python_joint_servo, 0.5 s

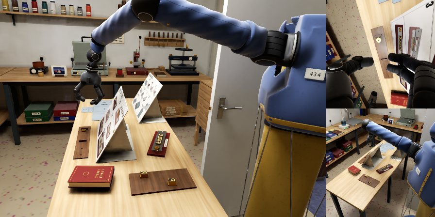R joints 115 47 98 80 63 11 28, 266 -1105 202, 9 -15 -98, -35 92 -17, 33, tips 0 -28 158, 15 27 160, -15 27 160. Torso joints 816. Base. Camera 1184 -284 624, -87 -35 -35, -39 92 6
arm.servo_j([2.004, 0.825, 1.714, 1.391, 1.094, 0.190, 0.491])
arm.gripper.move(0.033)
arm.move_thumb(0.000, -0.028, 0.158)
arm.move_index(0.015, 0.027, 0.160)
arm.move_middle(-0.015, 0.027, 0.160)
torso.move(0.816)
base.move(0.000, 0.000, 0.000)

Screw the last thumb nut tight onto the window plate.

arm.servo_j([1.824, 1.052, 2.025, 0.986, 1.030, 0.445, 0.658])
arm.move_thumb(0.000, -0.029, 0.159)
